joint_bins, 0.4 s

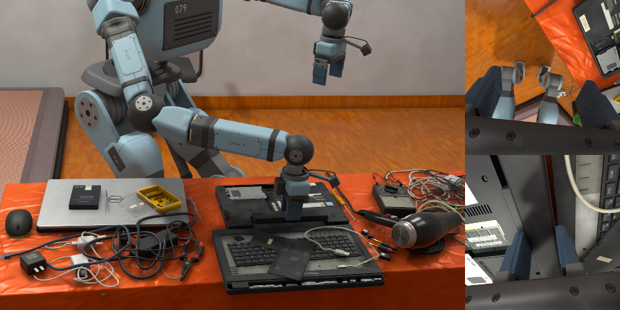R joints 51 28 -49 59 53 -88 -26, 730 -345 59, -2 2 -100, 71 -70 -3, 34. L joints 83 13 -79 82 82 -98 68, 628 -3 319, 0 0 -100, 0 -100 0, 94. Torso joints 293. Camera 1372 -1628 850, -50 76 -41, 82 56 6

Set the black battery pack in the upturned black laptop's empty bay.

127 126 128 124 127 131 126 63 128 128 128 128 128 128 128 255 128
